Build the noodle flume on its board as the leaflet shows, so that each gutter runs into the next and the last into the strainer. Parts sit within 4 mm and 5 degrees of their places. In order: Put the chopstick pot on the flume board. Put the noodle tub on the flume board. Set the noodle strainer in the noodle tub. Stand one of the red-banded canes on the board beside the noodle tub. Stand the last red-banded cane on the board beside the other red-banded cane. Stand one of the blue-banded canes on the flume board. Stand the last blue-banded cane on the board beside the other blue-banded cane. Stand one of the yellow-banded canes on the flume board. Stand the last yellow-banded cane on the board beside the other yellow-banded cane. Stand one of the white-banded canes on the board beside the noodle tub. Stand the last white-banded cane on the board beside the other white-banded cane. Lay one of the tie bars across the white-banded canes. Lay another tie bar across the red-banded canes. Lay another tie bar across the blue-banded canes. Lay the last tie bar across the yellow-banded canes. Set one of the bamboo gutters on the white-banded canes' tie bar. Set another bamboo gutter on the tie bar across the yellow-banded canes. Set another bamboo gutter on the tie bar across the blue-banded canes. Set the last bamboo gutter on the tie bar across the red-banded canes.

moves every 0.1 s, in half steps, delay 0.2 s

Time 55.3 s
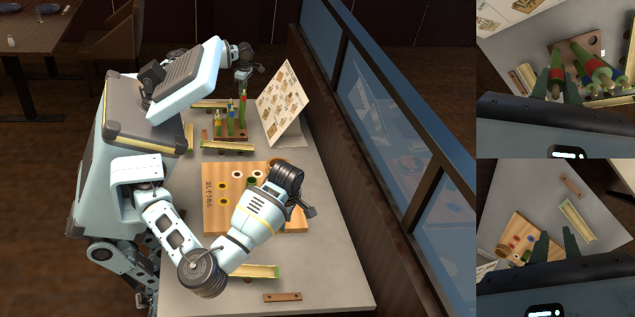C540 R552725442511598514448518416026e496704386 L528754677500600500456500410025e452707658

L500482500
L502464501e506480499
L503446499
L504438498
L521438489
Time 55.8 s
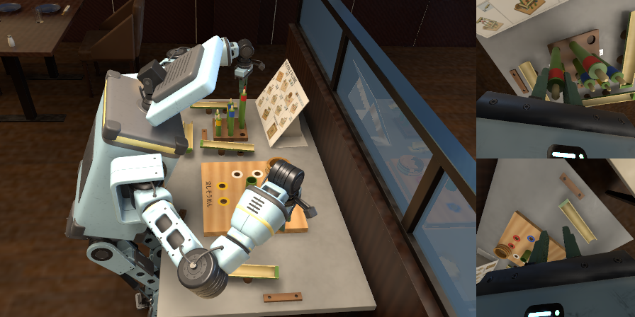C540 R552725442511598514448518416026e496704386 L528749677500600500456500410025e452706658

L543446480
L563454457
L570462437
L563468422
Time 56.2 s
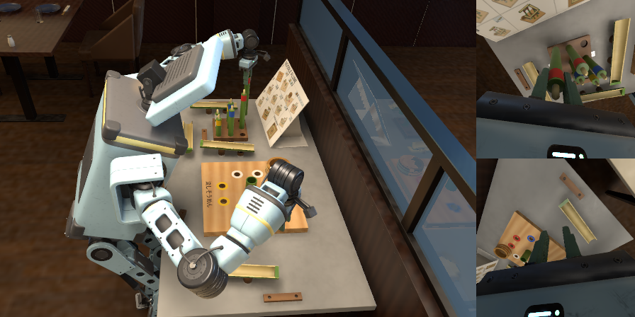C540 R552724443511598514448518416026e496704386 L536736672500600500456500410025e462699653

L552476412e544484471
L540482402e528486478
L531484397
L523488394
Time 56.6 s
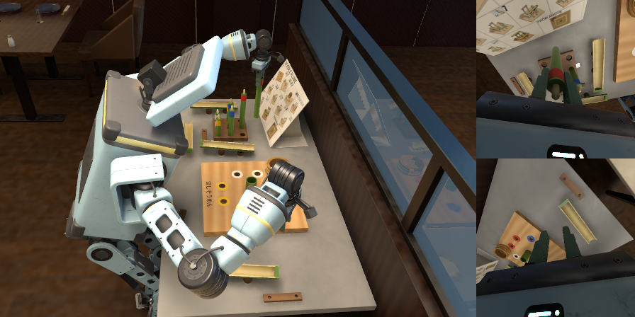C540 R552725442511598514448518416026e496704386 L547731656500600501456501410025e471697648

L519494394
L515492394
L513494393e529494476
L511496391497502501500e531492472
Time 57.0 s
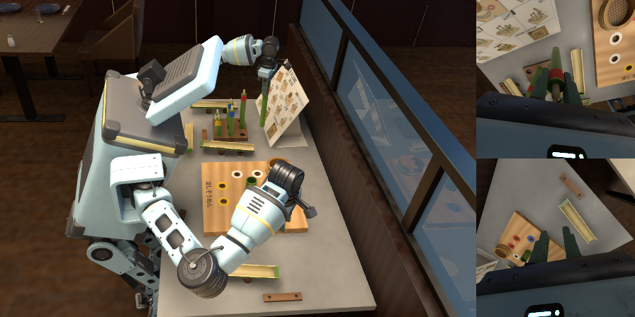C540 R552725442511598514448518416026e496704386 L551728633501600501456501410025e476696644

L511496391e531494470
L512496394e534494465
L512496394
L513500393
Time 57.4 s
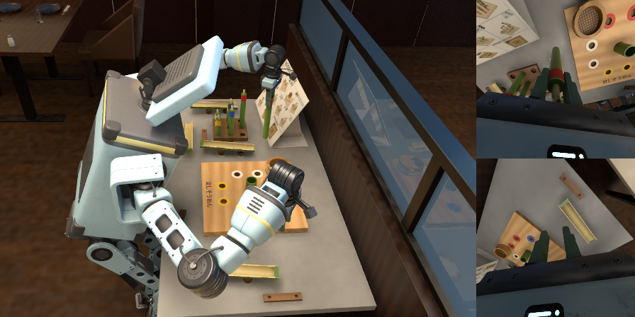C540 R552725442511598514448518416026e496704386 L553728610501600500456501410025e482695638

L516502392
L517504393
L519508394e539494437
L522516396e537496433
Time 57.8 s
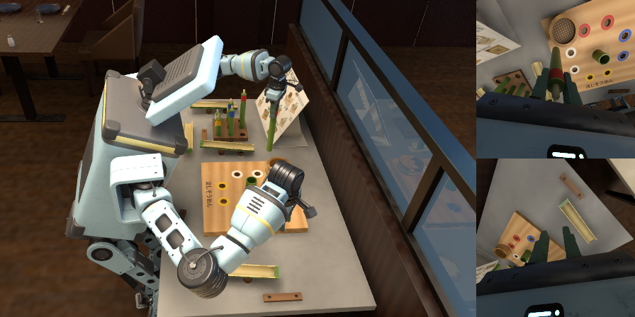C540 R552725442511598514448518416026e496704386 L556728587501600500456500410025e491695628

L524524402
L521540417
L519554436
L512552465
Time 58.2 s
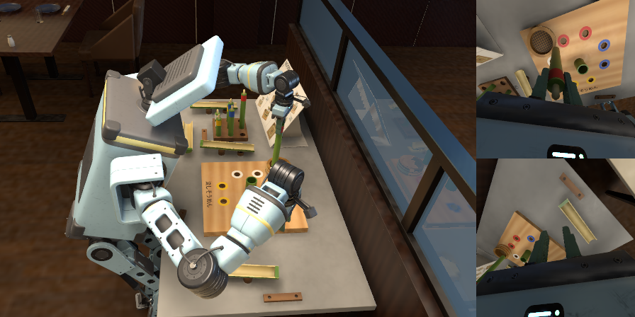C540 R552725442511598514448518416026e496704386 L561733563501600500456501410025e501696610

L506538487
L501518498
hold
hold
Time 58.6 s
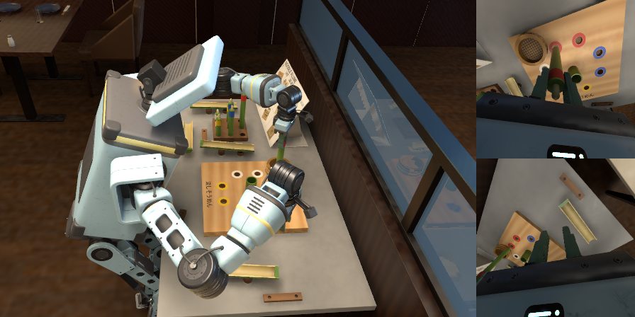C540 R552725442511598514448518416026e496704386 L563742558501600500456500410025e503700607

L500512500
L500524500503500499500
L500532500
L498532499
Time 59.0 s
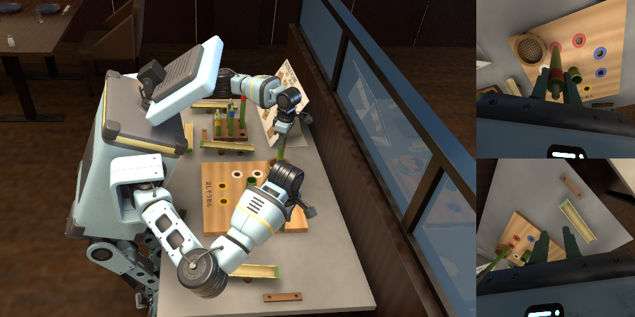C540 R552725442511598514448518416026e496704386 L563744558501600500456501410025e503701607

L500532500e501510503
L500530500
L500526500
L499522502
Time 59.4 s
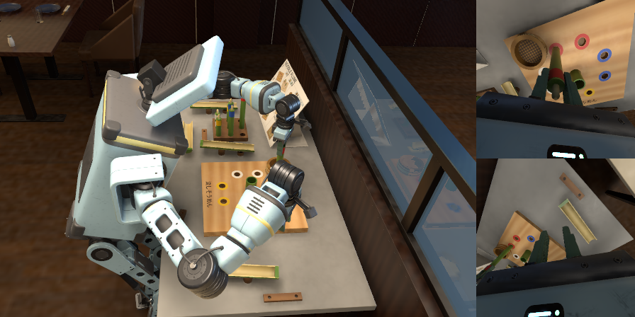C540 R552725442511598514448518416026e496704386 L563751558501600501456501410025e503704608

L499512502
hold
hold
L500500500503500499517
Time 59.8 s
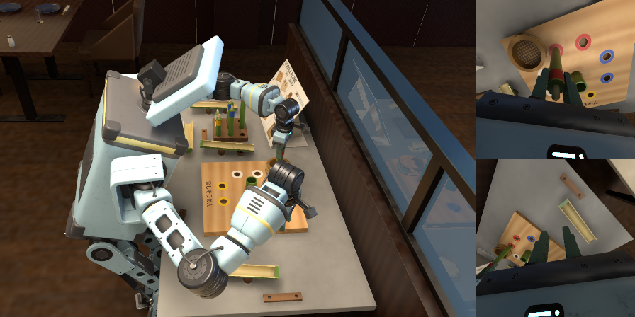C540 R552725442511598514448518416026e496704386 L562754558501600501455501411025e502706608

hold
L501500498500500500500
hold
L500498500
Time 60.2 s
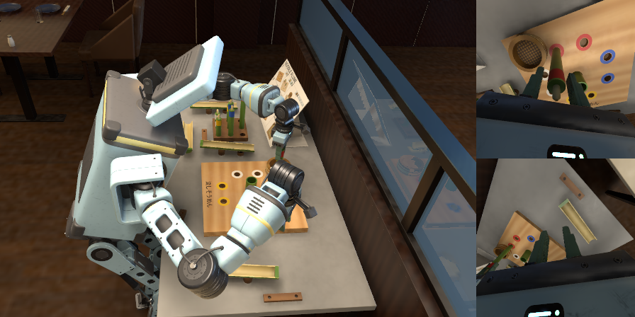C540 R552725442511598514448518416026e496704386 L562754558502600502455502411042e503706608

L500482500
L500460500
L500438500
L499424502
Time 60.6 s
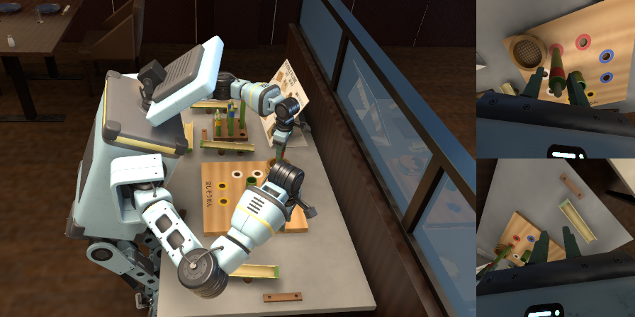C540 R552725442511598514448518416026e496704386 L563752558501600501456502410042e503705608

L497426508
L493438522e491464511
L483448553e480470539
L474456580500500500503e470478564
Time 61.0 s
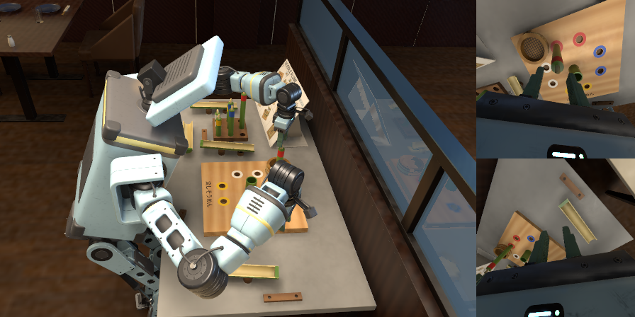C540 R552725442511598514448518416026e496704386 L562737559502600501455502410042e502698607

L467466598e462488575
L466472604e454484577
L467476606499500502500e446478575
L465482605e445482569
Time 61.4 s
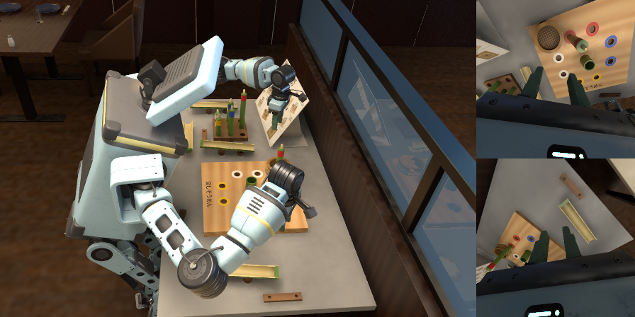C540 R552725443511598514448518416026e496704386 L556727580502600501456502410045e494693623

L465486605
L465492605
L466492608
L464496607
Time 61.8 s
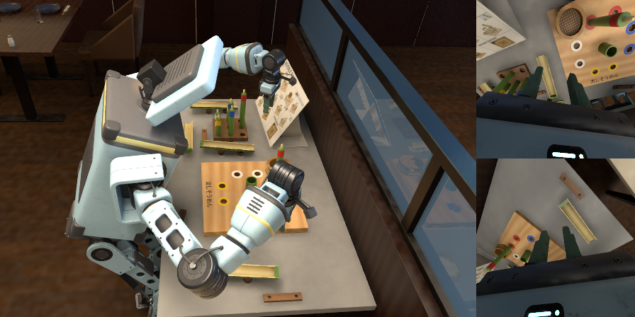C540 R552725442511598514448518416026e496704386 L549724600501600501456501410045e485691635

L464498607e443506547
L465502605e447504540
L465506605e446510537
L466508608e449510532
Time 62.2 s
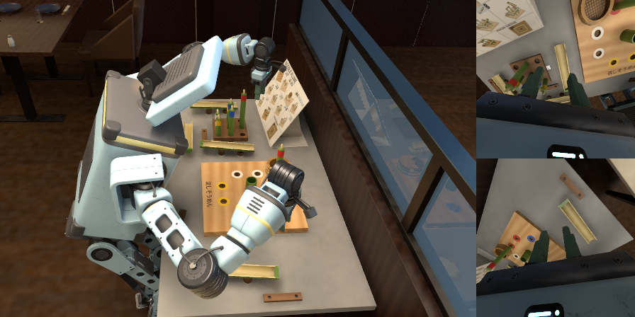C540 R552725442511598514448518416026e496704386 L542724623501600501456501410045e473692646

L464516607e451512529
L466516604500500500500e452508524
L467532598
L473534585
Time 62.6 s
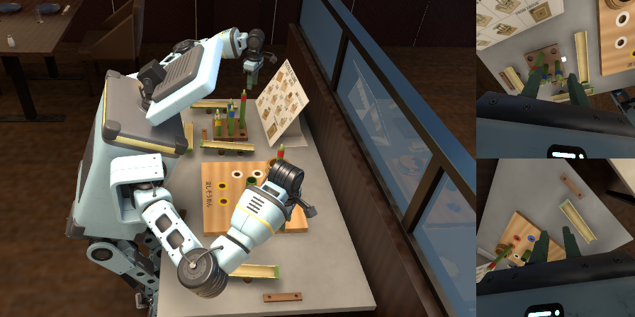C540 R552725442511598514448518416026e496704386 L534727649500600500455500410045e459695654

L481536557
L489530529
L496518510
hold
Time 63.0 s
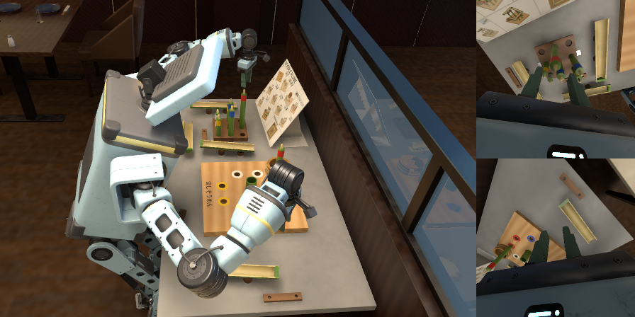C540 R552725443511598514448518416026e496704386 L529734662500600500455500410045e454699657

hold
hold
L498514499
L497532498
L496546500
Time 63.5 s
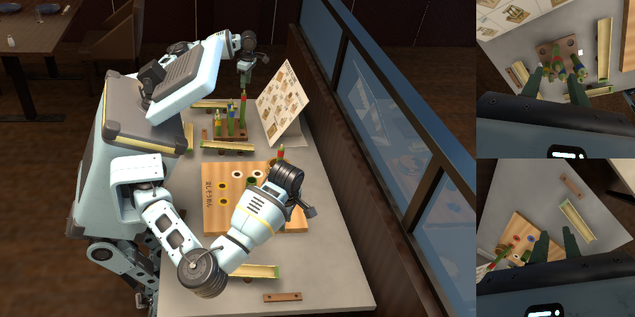C540 R552725442511598514448518416026e496704386 L529735662500600500455500410045e454699657

L497552501
L498556499
L498554499500498500500
L500546500
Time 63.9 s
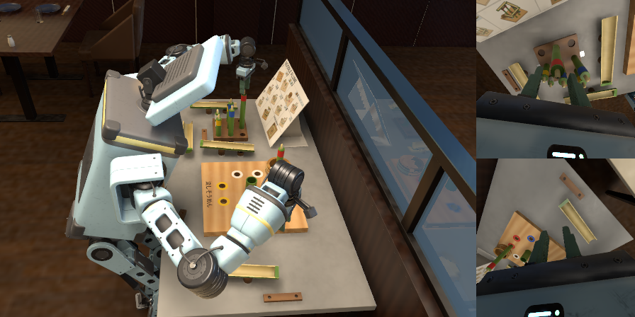C540 R552725442511598514448518416026e496704386 L529745662500600500455500411045e452704658

L500534500
L500520500
hold
hold
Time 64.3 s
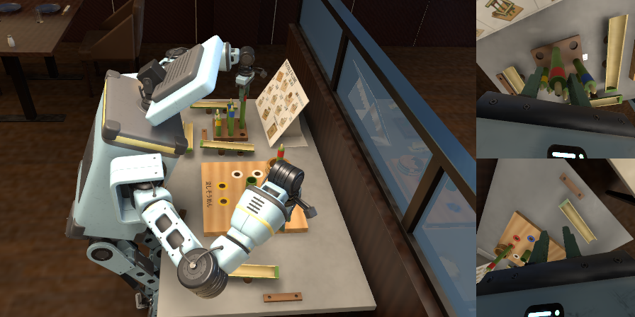C540 R552725442511598514448518416026e496704386 L529753662500600500456500410045e451706659

L500498500500500500460
L500498500500500500460
L500500500500500500461
hold
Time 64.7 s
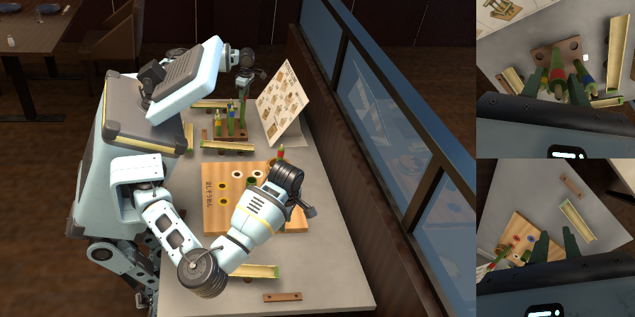C540 R552725442511598514448518416026e496704386 L529754662500600500456500410040e451706659

hold
hold
L500482500e500486500
L500464500
L501446498
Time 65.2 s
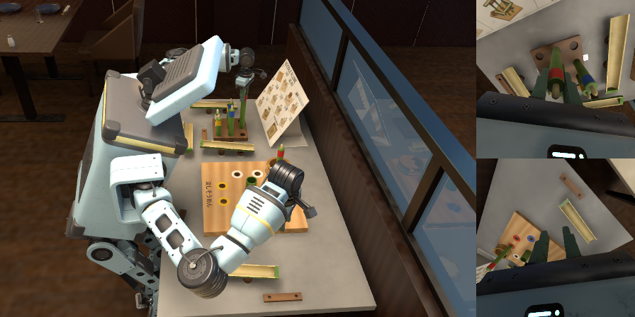C540 R552725442511598514448518416026e496704386 L529754662500600500456500410025e451706659

L501436494
L507438474
L515448450
L519458425
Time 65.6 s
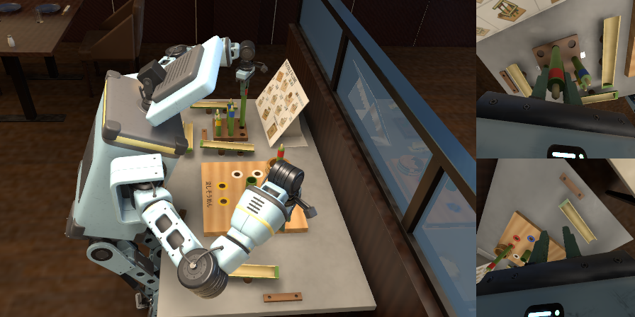C540 R552724442511598514448518416026e496704386 L529744661500600500456500410025e452702658

L521466407
L520474397e534482483
L519478394e535484482
L517484393e539488479
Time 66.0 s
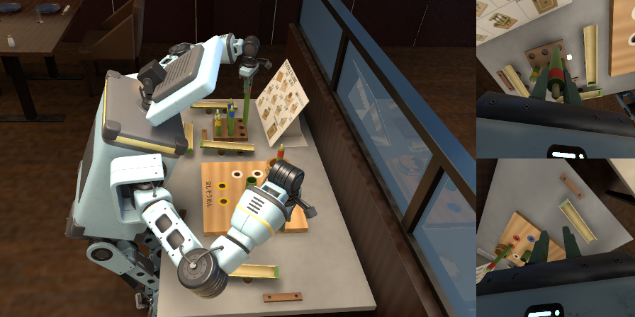C540 R552725442511598514448518416026e496704386 L532734646500600501456501410025e457699656

L516488392e541490476
L515488394e543486473
L513492393e545488469
L513496393499502502500e551492464
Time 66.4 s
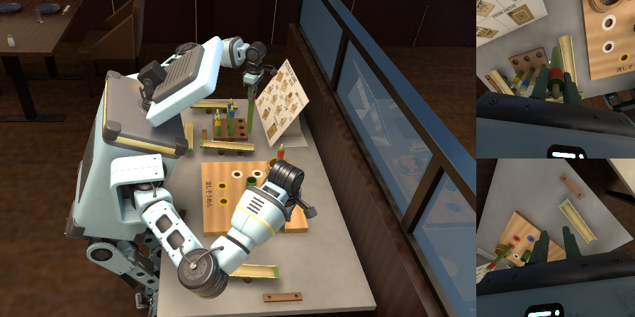C540 R552724442511598514448518416026e496704386 L535731623500600501456501410025e465696651

L516492392e551490459
L515496394e552488455
L516498395
L520500392
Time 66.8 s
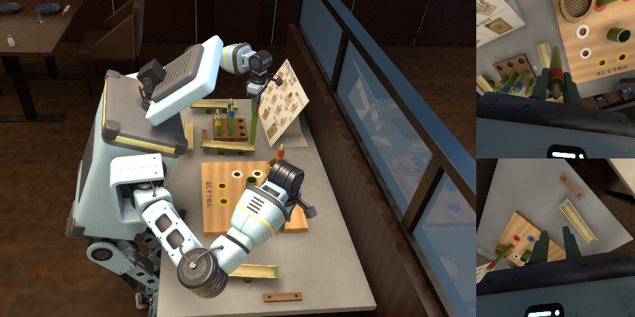C540 R552725442511598514448518416026e496704386 L538729597500600501456500410025e479693641

L525502393
L530504396
L535504399e550490423
L541508401e548490415
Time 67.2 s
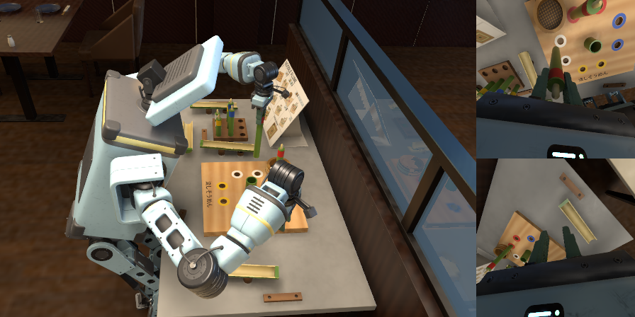C540 R552725442511598514448518416026e496704386 L542729577500600501456500410025e488692631

L546510404e544494410
L553516408
L557520413500500500500
L558528423
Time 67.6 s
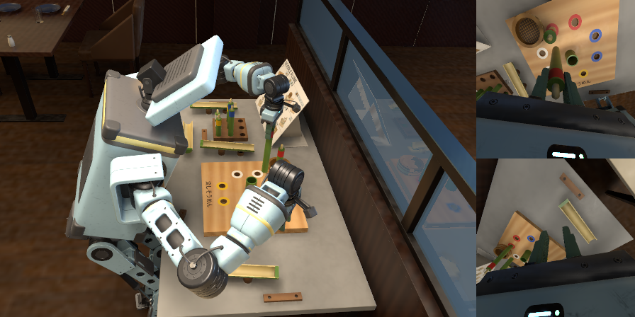C540 R552724442512598514448518416026e496704386 L550731555500600501456500410025e499690612

L554534437
L537536459
L519530481
L509518496
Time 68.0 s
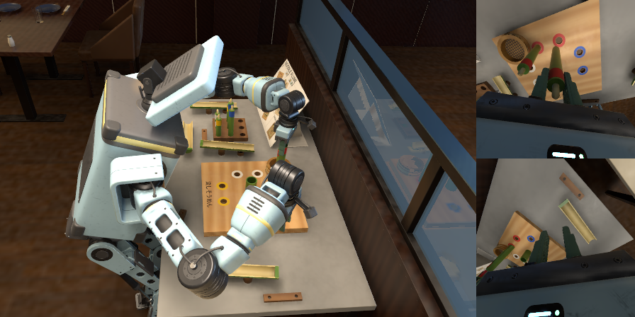C540 R552725442511598514448518416026e496704386 L562737538499600501456500410025e506694590

hold
hold
hold
L499512502
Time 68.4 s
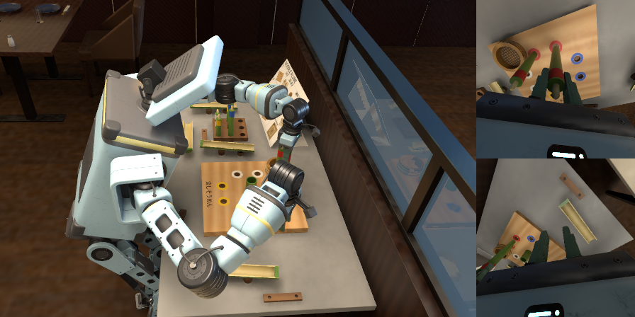C540 R552724443511598514448518416026e496704386 L565741536500600501456500410025e506696586

L499526502
L500536500501500498500
L500538500
L500536500e501512506
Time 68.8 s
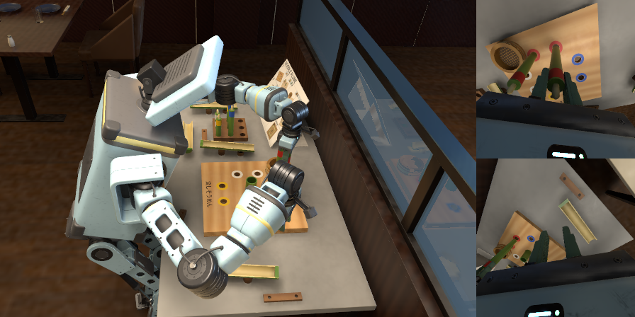C540 R552725442511598514448518416026e496704386 L565744536500600501455501410025e507697587

L500532500
L499528502
L499524502
L500514500
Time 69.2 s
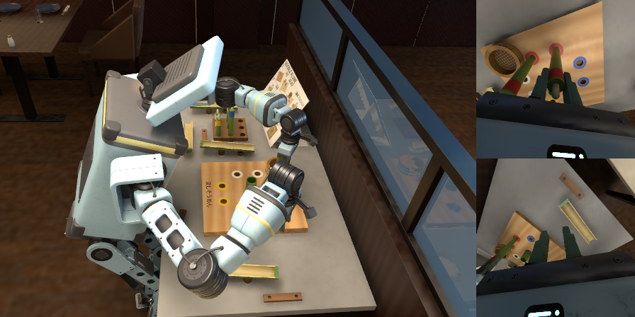C540 R552725442511598514448518416026e496704386 L565752536501600501455501411025e507701588

hold
hold
hold
L501506503500500500517
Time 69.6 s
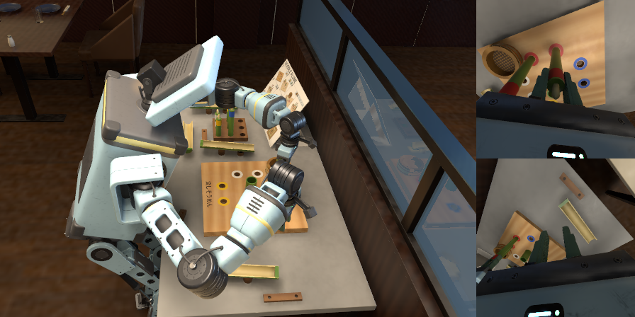C540 R552725442511598514448518416026e496704386 L564754536501600501455501410025e507702588

hold
hold
hold
L499488497
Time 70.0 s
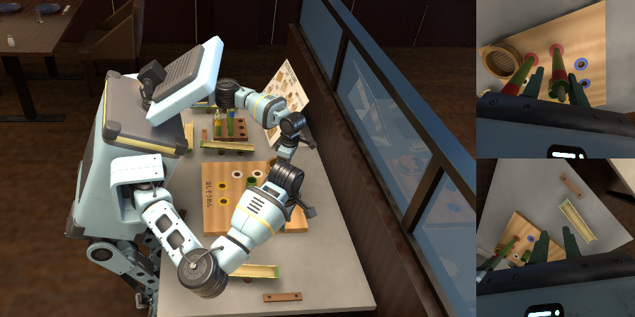C540 R552725442511598514448518416026e496704386 L565755536501600500455501410042e507703589

L501472498
L500452500
L500436500
L499434502
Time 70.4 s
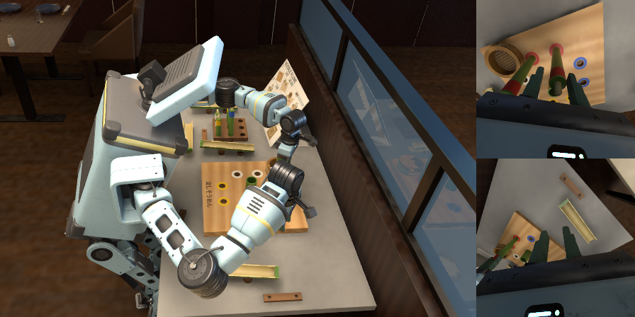C540 R552725442511598514448518416026e496704386 L565751536501600501455501410042e507701588

L498446503
L492464516
L483476539e490478546
L472480563e484484575
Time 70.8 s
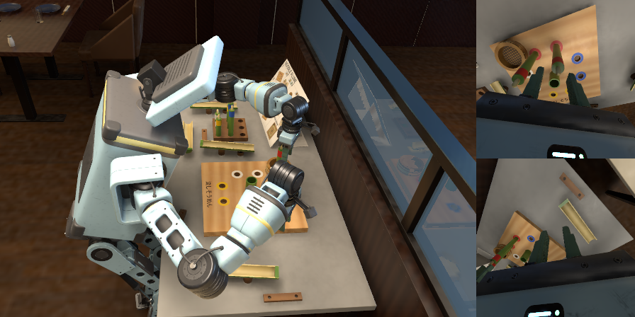C540 R552725442511598514448518416026e496704386 L564738537501600501455501410042e506695587

L463480583e477490594
L456484593499500502503e471498600
L456482597e462496599
L456484597e454498596
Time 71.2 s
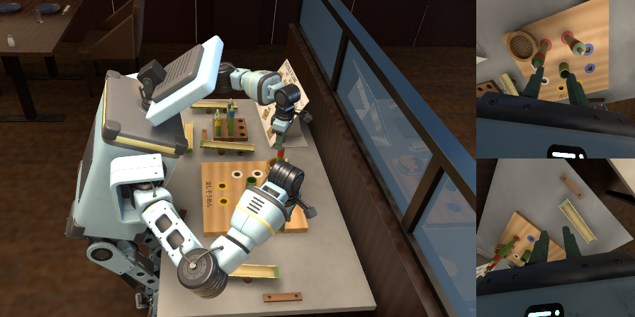C540 R552725442511598514448518416026e496704386 L558734551501600501456501410042e503692602

L455486599e450500591
L455490599e447504585
L455490599e444504578
L456494597e440506573
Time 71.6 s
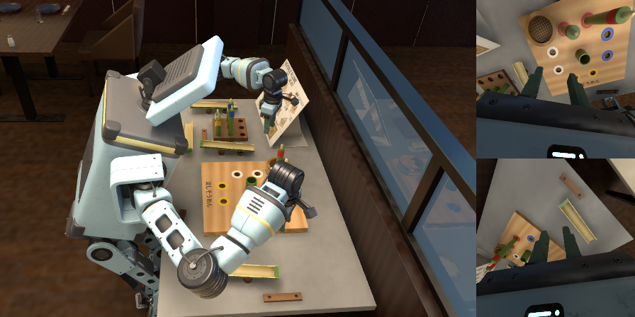C540 R552725442511598514448518416026e496704386 L548731572501600500456501410045e494692623

L457498598e436504569
L459508599
L463522597
L465532598
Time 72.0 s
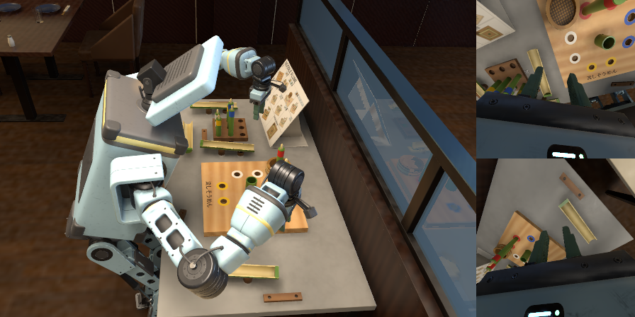C540 R552725442511598514448518416026e496704386 L539730594501600500456500410045e481693639

L465530598
L465528598
L463524597e429512538
L460524598
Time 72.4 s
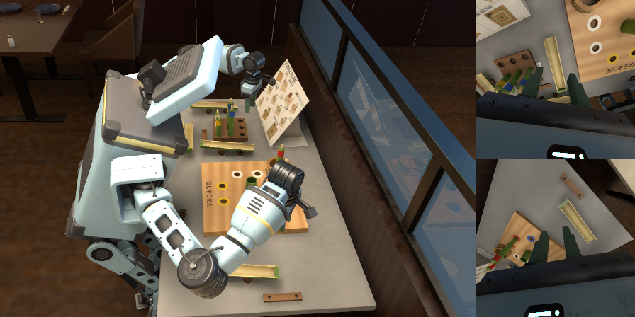C540 R552725442511598514448518416026e496704386 L532736615500600500455500410045e466698651

L462522599
L462522599
L462522599
L461522596
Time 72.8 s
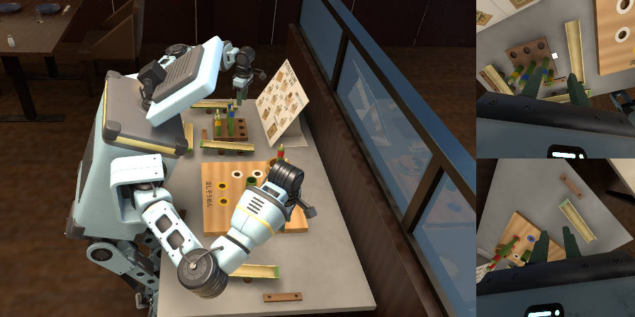C540 R552724442512598514448518416026e496704386 L524741636500600500455500411045e452701658

L464522588
L472520572e462502507
L481516549
L490510527
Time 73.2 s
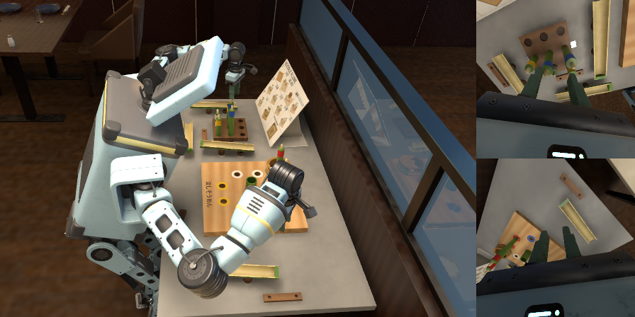C540 R552724442511598514448518416026e496704386 L516746656500600499455499411045e440704661

L496506510
hold
hold
L498516496501500498500
